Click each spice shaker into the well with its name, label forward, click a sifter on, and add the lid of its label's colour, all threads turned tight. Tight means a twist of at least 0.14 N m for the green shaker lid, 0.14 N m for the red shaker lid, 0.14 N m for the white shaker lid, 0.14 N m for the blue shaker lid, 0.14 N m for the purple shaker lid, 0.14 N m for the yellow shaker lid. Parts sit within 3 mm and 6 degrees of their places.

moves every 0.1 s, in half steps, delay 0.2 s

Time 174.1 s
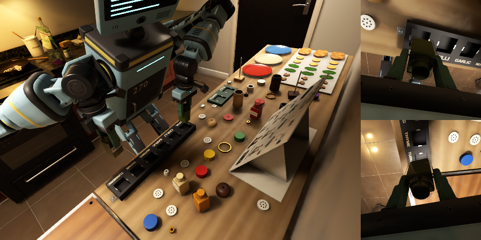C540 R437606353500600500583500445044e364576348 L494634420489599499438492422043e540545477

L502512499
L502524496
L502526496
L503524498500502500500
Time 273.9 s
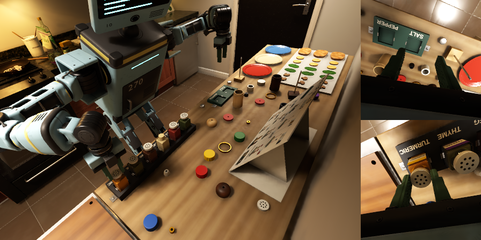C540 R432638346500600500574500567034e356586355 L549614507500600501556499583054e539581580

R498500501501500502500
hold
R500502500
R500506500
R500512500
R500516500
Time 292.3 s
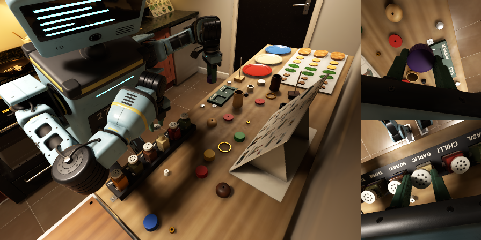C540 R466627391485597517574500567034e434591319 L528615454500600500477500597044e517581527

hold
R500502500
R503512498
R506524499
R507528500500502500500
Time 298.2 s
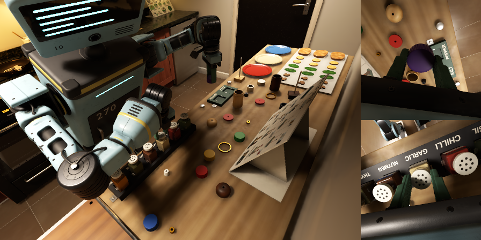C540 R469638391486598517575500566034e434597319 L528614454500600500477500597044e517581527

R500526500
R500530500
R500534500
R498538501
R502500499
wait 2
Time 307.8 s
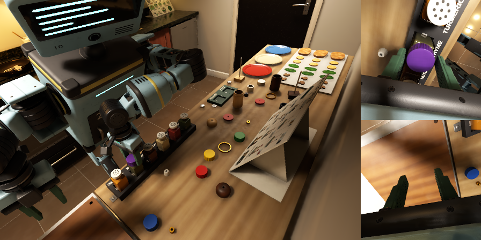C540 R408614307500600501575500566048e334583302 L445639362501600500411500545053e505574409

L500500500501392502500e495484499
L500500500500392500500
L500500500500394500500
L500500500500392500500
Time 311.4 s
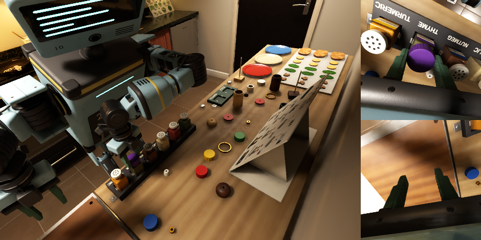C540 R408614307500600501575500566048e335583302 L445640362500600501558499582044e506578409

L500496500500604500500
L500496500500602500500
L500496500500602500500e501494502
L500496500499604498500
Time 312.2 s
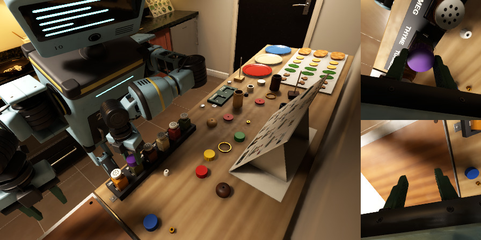C540 R408614307500600501575500566048e334583302 L445639362500600500590500456044e506579409

L500496500
L500494500
L500492500
hold
hold
L500500500500500500500
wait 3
L500500500500500500514
hold
hold
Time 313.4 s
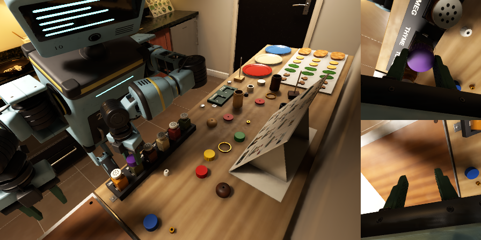C540 R408614307500600500575500566048e334583302 L445639362500600500589500455044e506580409

hold
L500492500
L500472500500502500500
L507454500500494500500
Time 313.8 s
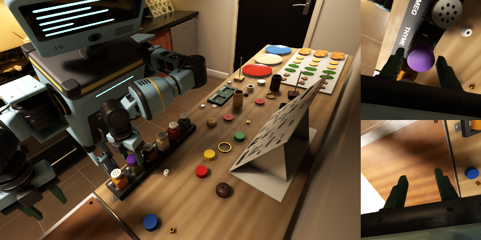C540 R408614307500600501575500566048e334583302 L445639362500600500589500455058e506580409

L522448501500474500500
L541456498500452500500
L561474496500432500500
L575492496500418500503
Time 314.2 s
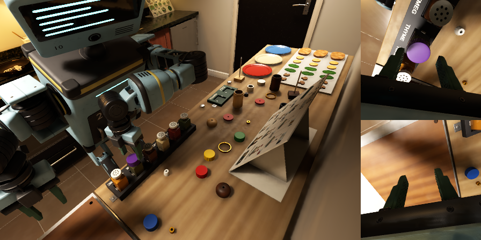C540 R408614307500600501575500566048e334583302 L447631362500600500593500462058e507575411

L580504496500412500500
L581510495500408500500e531496535
L580512496500410500500e529494536
L580512496500410500500
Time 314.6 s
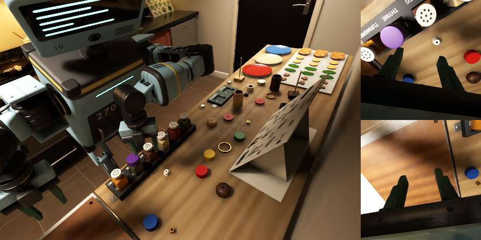C540 R408614307500600501575500566048e334583302 L462628361500600500598500520061e514573418

L579512494500410500500
L579514494498410501503
L577516495498412501500
L578524497500412500500
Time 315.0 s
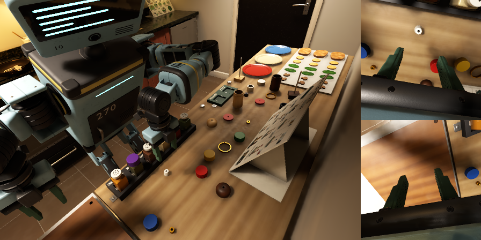C540 R408614307500600500575500566048e334583302 L480631360501600500563499578061e520573425

L577534495500414500500
L570544495500422500500e511518514
L555556497500438500500e508524509
L537558499497458499500e506526506
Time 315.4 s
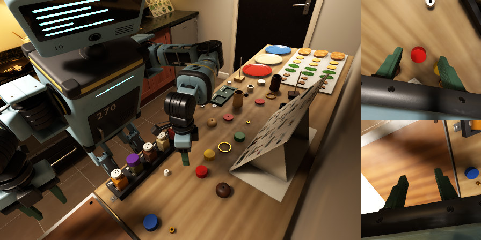C540 R408614307500600500575500566048e334583302 L497636359500600500501500600064e524576431

L518548498497480499500
L506534499500492500500
L500518500
hold
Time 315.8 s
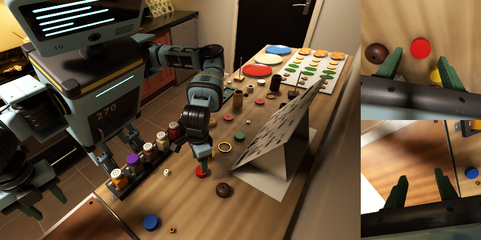C540 R408614307500600500575500566048e334583302 L505648358500600500468500595064e526581432

hold
hold
L504510502
L507524503
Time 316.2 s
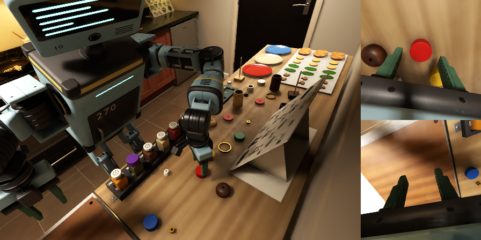C540 R408614307500600500575500566048e334583302 L505650359500600500466500594064e526582432

L507536503
L503540501
L500536500
L500526500
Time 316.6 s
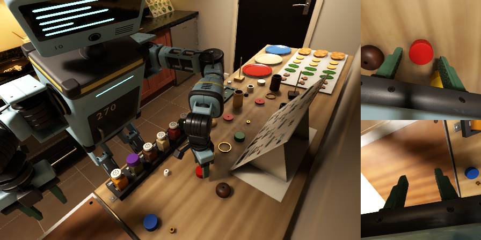C540 R408614307500600500575500566048e334583302 L507656359500600500467500594064e526585432

hold
L500504500
L500500500499500498471
hold
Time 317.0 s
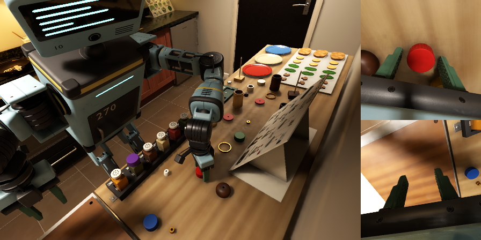C540 R408614307500600500575500566048e334583302 L507660359500600500467500594064e525588432

hold
hold
hold
hold
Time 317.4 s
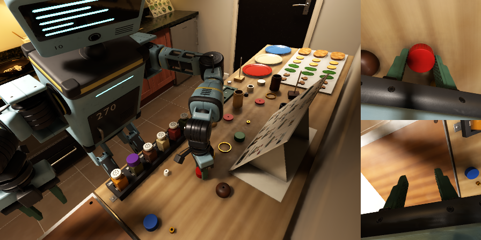C540 R408614307500600500575500566048e334583302 L506660359501600500467500594043e526588432

L498480501500496500500
L494460501498490501500
L483446506498468501500
L468442513501444502500
L457442514501424502500
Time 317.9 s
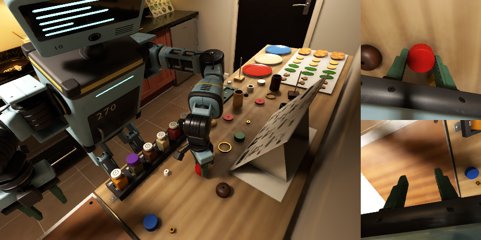C540 R408614307500600501575500566048e334583302 L506655359501600499460501592043e526586433

L449448517501410502500e498462501
L448454518501406502500e496464498
L448456518499404503500e496462500
L448458518499404503500e493468497
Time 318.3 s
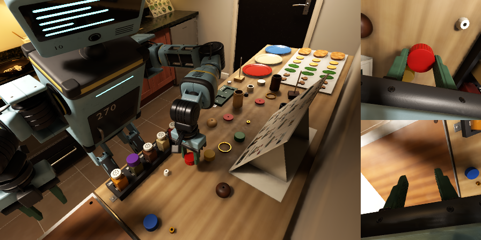C540 R408615307500600501575500566048e334583302 L496643363500600500415500553043e526578433

L448456518501402502500e491464496
Re500500500 L448460518501404502500e489464493
L449458517500406500500
L453468519501414502500
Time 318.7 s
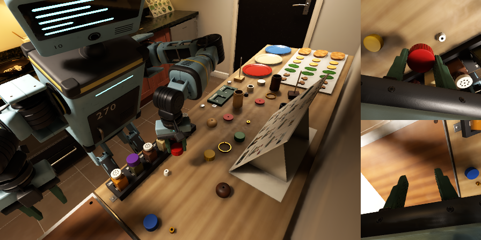C540 R408614307500600500575500566048e334582302 L485633367500600500401500484043e525571433

L460464515499424503500
L471478511501444502500
L480486505501464502500
L489494502500482500500
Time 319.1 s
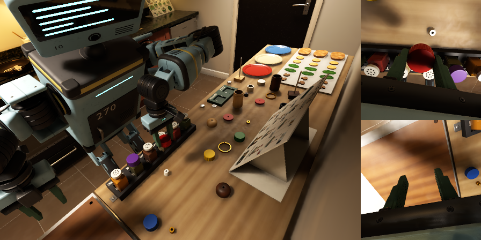C540 R408614307500600500575500566048e334583302 L475625370500600499428499431043e522563432

L498496501500494500500
hold
hold
L500502500
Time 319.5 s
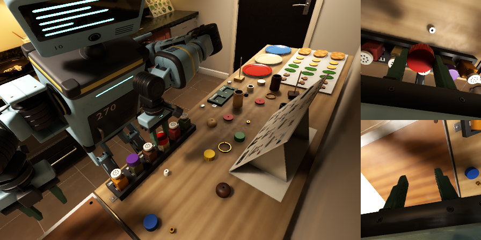C540 R408614307500600501575500566048e334583302 L473624371500600500437500423043e521561431

B498504500
B495510500
B492517500
B489523500
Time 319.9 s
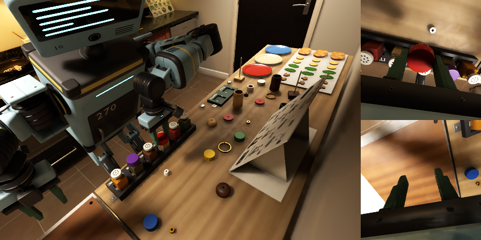C540 R408615308500600501575499566048e335583303 L473624371500600500437500423043e521561432

B487528500
B486531500
B485533500
B484533500
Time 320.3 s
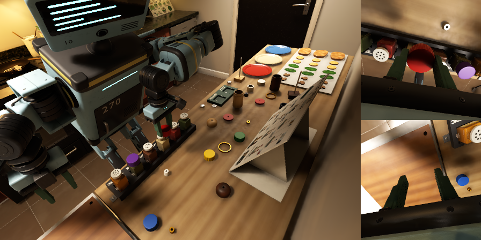C540 R411615319500600501575500566048e337583313 L476624383500600500437500423043e524561442

B485532500
B487529500
B489524499
B491518499
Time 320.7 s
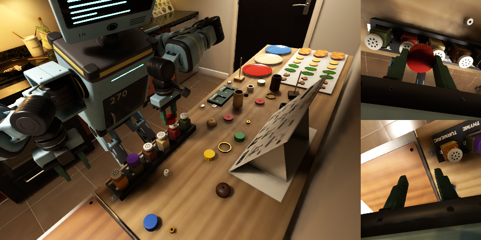C540 R415614335500600500575500566048e341583329 L480624399500600500437499423043e528561457

B494512500
B497506500
hold
hold
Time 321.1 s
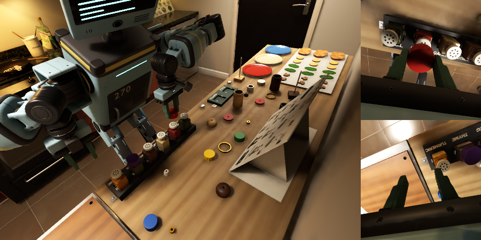C540 R417614343500600500575500566048e343583338 L482624407500600500437499423043e530561466

hold
hold
hold
L498514497
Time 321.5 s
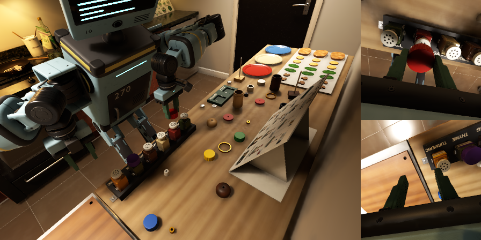C540 R416615342500600501575500566048e343583338 L482624406500600500437500423043e530561467

L496526493500502500500
L496528493
L497524495500502500500
L496516498
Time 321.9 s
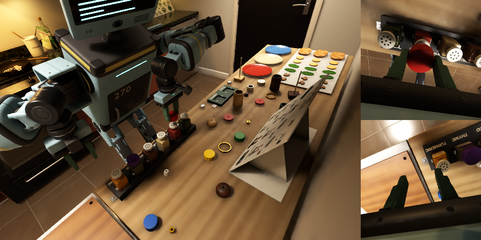C540 R417614343500600501575500566048e343583338 L482628406500600500436500423043e530563466

hold
hold
hold
L503510501500500500508
L503520501
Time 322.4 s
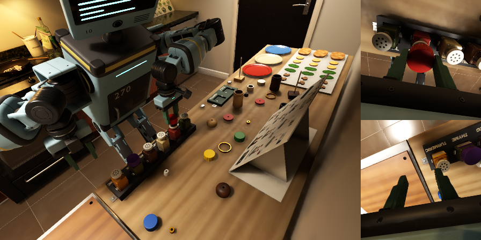C540 R417614343500600500575500566048e343583338 L481630405500600500435500424043e530565464

L500522500
L498520501
L500520500
L500520500
